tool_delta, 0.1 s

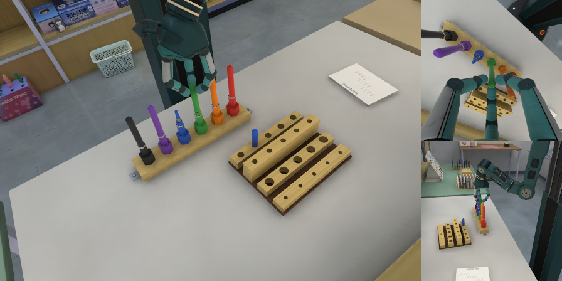R -83 376 467, 0 100 1, 79 0 62, 16, tips 0 -17 152, 14 8 152, -13 8 151. Camera 546, -9 77 64, 99 11 0

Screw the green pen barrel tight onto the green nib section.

R501501499500499449504t500499500i502501500m497502500
